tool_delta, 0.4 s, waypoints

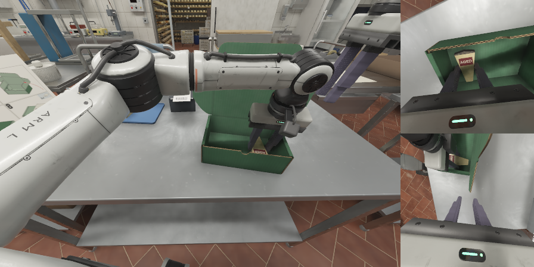R 352 163 351, -8 100 2, 18 0 98, 35. L 197 329 308, 3 98 21, -98 0 18, 44. Base. Head 13 41. Camera 1170, 0 66 75, 100 0 0

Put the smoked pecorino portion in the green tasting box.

R500500500 L499500494500500500515 B500500500
